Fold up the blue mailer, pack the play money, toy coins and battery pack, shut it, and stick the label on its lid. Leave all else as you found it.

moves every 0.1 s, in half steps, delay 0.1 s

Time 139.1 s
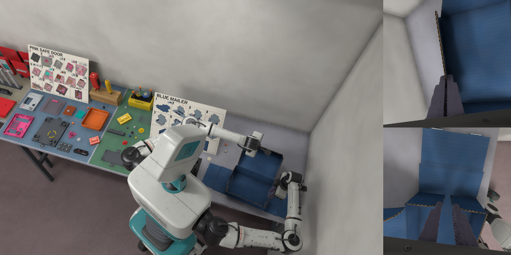C558 R610906399482598509458500409023e604835321 L597881461533586540465550421002e502818450

L500488487
L504502493497502501500
hold
hold
L504502502500500500500
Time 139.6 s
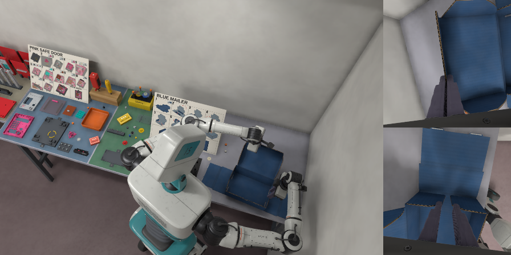C558 R610906399482598509458500409023e604835321 L595874458529590532463542417002e502815449

hold
hold
hold
L503504499500500500523
hold
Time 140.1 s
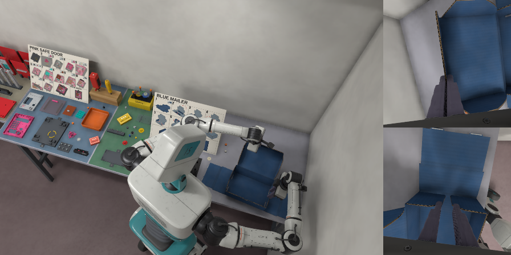C558 R610905399482598509458500409024e604835321 L595874458529590532463542417002e502815449

hold
hold
hold
L503502504
L502500501499500502500
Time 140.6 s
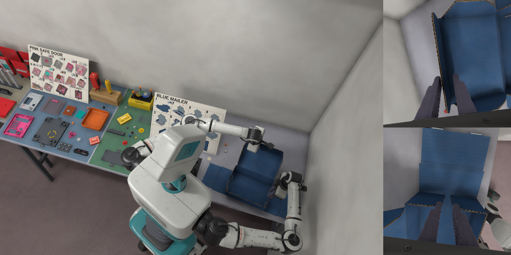C558 R610905399482598509458500409024e604835321 L595875458530590532463542417025e502815450

L498472487497502501500
L489440469497504501500
L457446465496522507500
L423474470495544513500
L394498477490562518500
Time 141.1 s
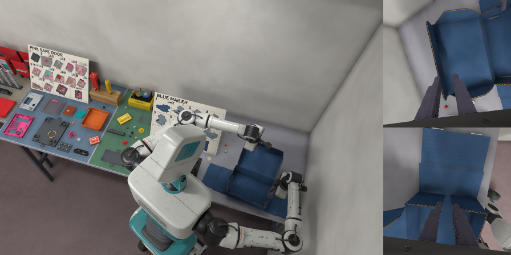C558 R610905399481598509458501409024e604835321 L588864452530591527452539421025e498809453

L379510475489574521500
L377524474489578524500
L382536474493578526489
L390554476497578526500
L396572477502578526482
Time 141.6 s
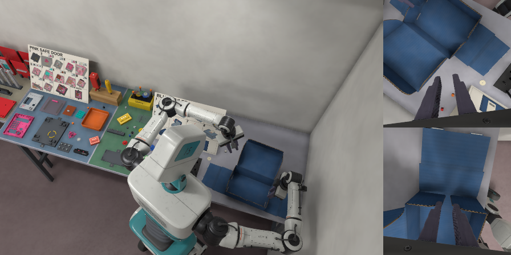C558 R610905399482598509458501409024e604835321 L553871445520598501405520478025e472813476

L401586478506578526500
L405592478507576524483
L417598482505562521500
L428604490503544515500
L440612497501524510500
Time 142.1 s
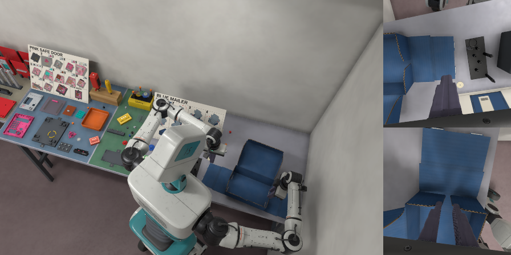C558 R610905399482598509458501409024e604835321 L530893440503600500407503535000e466822479

L451616503
L471580503
L490530501
hold
hold
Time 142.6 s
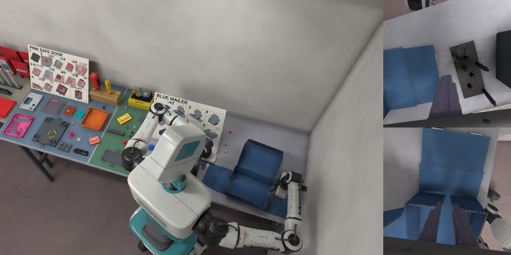C558 R610905399482598509458501409024e604835321 L521912440500600500409500542000e460833480

hold
L504526493500498500500
L505550487500496500500
L505548491
L508530498
L510514499
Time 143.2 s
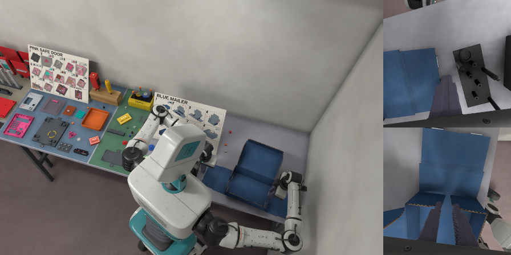C558 R610905399482598509458501409024e604835321 L522920438500600500408500540000e461837479

L511504497
L512500495
L514498496
L514492496
L515482494
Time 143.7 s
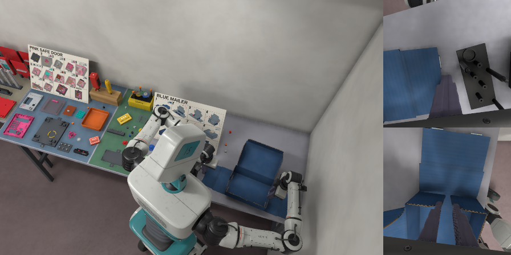C558 R610905399482598509458500409024e604835321 L523921438499600501408498540000e464837478

L517470493
L519462494
L524460493
L527462492
L531464489
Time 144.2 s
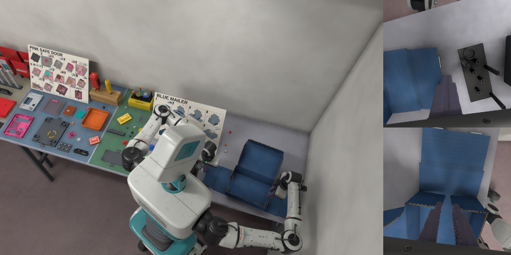C558 R610905400482598509458501409024e604835321 L525913436498600501408498540000e466833478

L528472490
L498500504497500494500
L465530518496500491500
L468558517496500491500
L487568507497500494500
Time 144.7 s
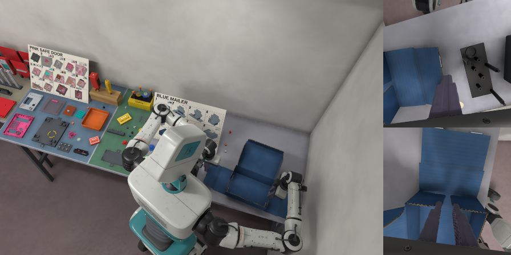C558 R610905399482598509458501409024e604835321 L525911437502600499408502540000e462833480

L505544498498500495500
L516512495498500492500
L519486494494500485500
L519472494490500481500
L523466492490500476500
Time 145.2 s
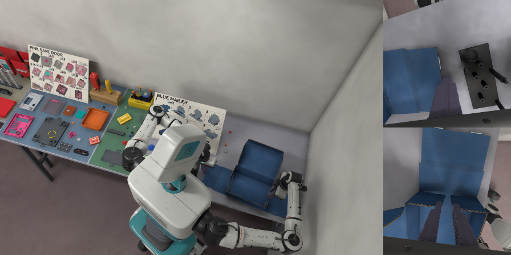C558 R610905400482598509458501409024e604835321 L524919437510599496409511539000e456838480

L525468491490500476500
L519480494492500485500
hold
hold
hold
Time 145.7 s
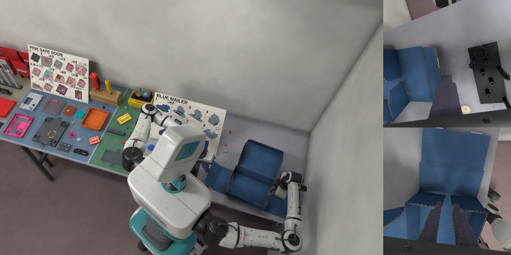C558 R610905400482598509458501409024e604835321 L528913436525596489412527538000e448838482

L519492494496500491500
L534484489493500483500e490498501
L540486485494500485500
L541488484
L542472482501502503500
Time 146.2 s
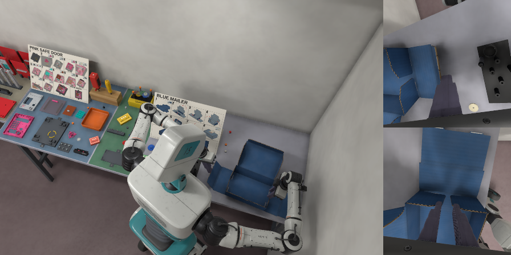C558 R610905400482598509458501409024e604835321 L532910434533593486414536537000e447837482

L543456485505500512500
L551452482508500518500
L557456479509500521520
L557466479508500518500
L551480482508500515540
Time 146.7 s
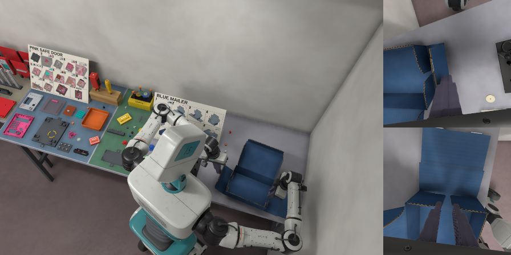C558 R610905400482598509458501409024e604835321 L545898428520598491411522539000e473829475

L543496485505500512540
L537510486503500506540
L532526488501500498540
L531536489498500492522
L537536486496500491500
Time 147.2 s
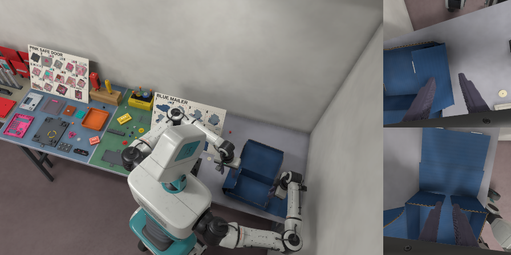C558 R610905400482598509458501409024e604835321 L555899424514599494409515540057e483829469

L544534483497500494486
L534530487498500499500
L520530493502500505476
L505534498506500515500
L494542503509500521487
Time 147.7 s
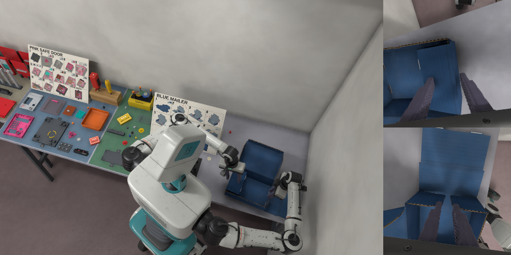C558 R610905399482598509458501409023e604835321 L563907420517598493410518539044e488833464

L499552502507500520500
L501556503507500517500
L499544502505500512500
L499526502503500504468
L494508503
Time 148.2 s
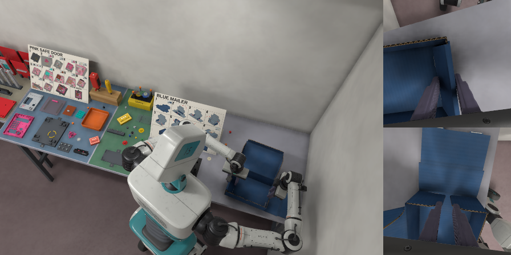C558 R610906399481598509458500409023e604835321 L562917421500600500408500540032e496836455

L494500503
L492500502499500502500
L494500503
hold
hold
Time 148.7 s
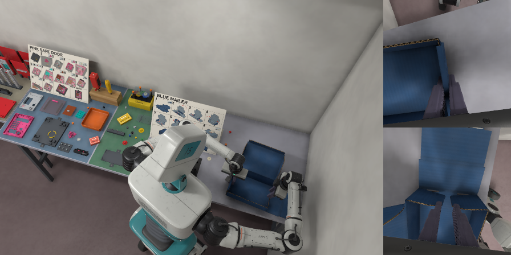C558 R610906400481598509458500409024e604835321 L561917421501600501408500540008e495836456

L493502505499502502506
L490504506
L490512506
L491518504
L493526505
L493534505
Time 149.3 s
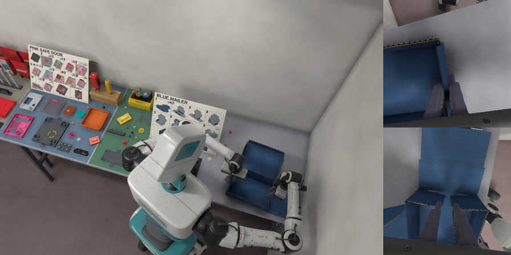C558 R610906400481598509458501409023e604835321 L560917421501600500408500540009e495836456

L493534505499500502506
hold
hold
hold
L495516504499500502490
L498508504
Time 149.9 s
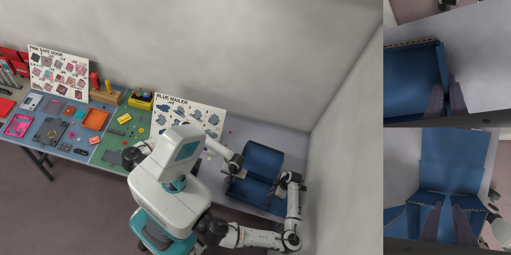C558 R610906400481598509458501409024e604835321 L560919421501600500408500540009e495837456

L501502503
L502496501
hold
L504496502
hold
